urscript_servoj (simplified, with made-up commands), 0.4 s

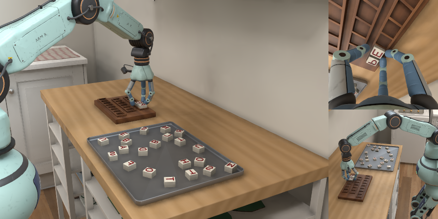R joints -30 56 58 -3 61 30, 567 326 924, 0 0 -100, 100 1 0, 31, tips 0 -43 147, 11 7 147, -12 7 147. Torso joints 310. Base. Camera 1 -952 1377, 43 84 -33, 89 -46 -1
servoj([-0.5158, 0.9779, 1.0195, -0.0500, 1.0707, 0.5308])
rq_move(200)
set_thumb([0.000, -0.043, 0.147])
set_index([0.011, 0.007, 0.147])
set_middle([-0.012, 0.007, 0.147])
set_torso([0.310])
set_base([0.000, 0.000, 0.0000])

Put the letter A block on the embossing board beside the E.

servoj([-0.5160, 0.9743, 1.0158, -0.0498, 1.0779, 0.5306])
rq_move(197)
set_thumb([0.000, -0.041, 0.147])
set_index([0.014, 0.008, 0.147])
set_middle([-0.013, 0.008, 0.147])
set_base([0.000, 0.000, 0.0001])
